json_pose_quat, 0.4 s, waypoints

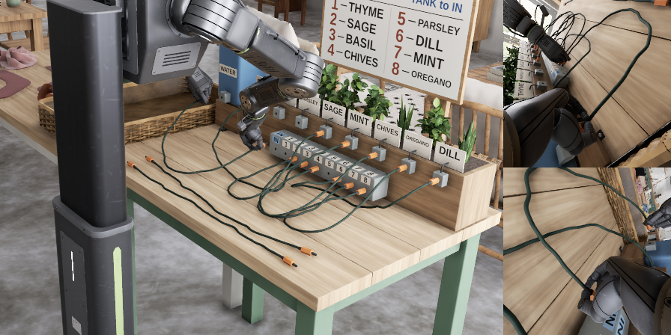R 470 87 48, 37 -26 -89, 4 96 -26, 0, tips 15 33 90, 16 46 91, 5 38 53, -9 36 47, -18 35 42. L 482 381 113, 36 26 -89, -8 97 25, 0, tips 15 -32 90, 16 -46 91, 5 -38 52, -9 -36 47, -18 -35 42. Base. Camera -812 -1364 826, 60 69 -39, 76 -64 4
{"right": {"position": [0.470, 0.087, 0.048], "rotation": [0.188, -0.003, 0.973, -0.133], "gripper": 0.000, "thumb": [0.015, 0.033, 0.090], "index": [0.016, 0.046, 0.091], "middle": [0.005, 0.038, 0.053], "ring": [-0.009, 0.036, 0.047], "little": [-0.018, 0.035, 0.042]}, "left": {"position": [0.482, 0.381, 0.113], "rotation": [0.189, -0.016, 0.973, 0.130], "gripper": 0.000, "thumb": [0.015, -0.032, 0.090], "index": [0.016, -0.046, 0.091], "middle": [0.005, -0.038, 0.052], "ring": [-0.009, -0.036, 0.047], "little": [-0.018, -0.035, 0.042]}, "base": [0.000, 0.000, 0.000]}

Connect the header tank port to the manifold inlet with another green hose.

{"right": {"position": [0.496, 0.088, 0.030], "rotation": [0.190, -0.020, 0.973, -0.126], "thumb": [0.018, 0.053, 0.075], "index": [0.021, 0.026, 0.076], "little": [-0.018, 0.034, 0.043]}, "left": {"position": [0.515, 0.380, 0.108], "rotation": [0.190, 0.023, 0.973, 0.128], "thumb": [0.018, -0.054, 0.074], "index": [0.021, -0.027, 0.076], "middle": [0.005, -0.037, 0.053], "little": [-0.018, -0.034, 0.043]}}
